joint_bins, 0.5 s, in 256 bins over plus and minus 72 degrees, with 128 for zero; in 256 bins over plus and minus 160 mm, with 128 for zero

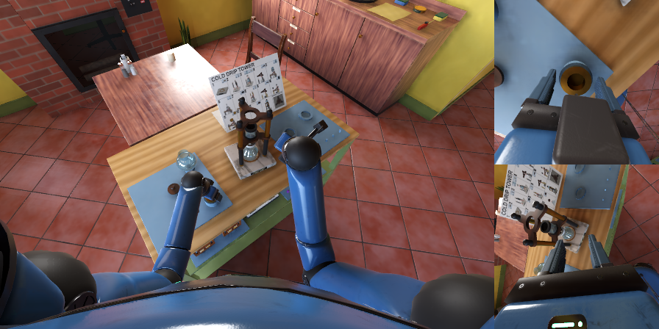R joints -21 9 132 -15 -102 -134, 527 -106 372, 66 -2 -75, -43 -83 -35, 45. L joints -2 0 92 5 -78 -20, 487 180 64, 24 -10 -97, -37 -93 0, 76. Torso joints 784. Base. Head 3 57. Camera 101 4 917, 54 3 -84, 5 -100 0

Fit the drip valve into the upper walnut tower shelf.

128 128 128 128 128 128 121 128 128 128 128 128 128 98 128 128 128 128 128 128
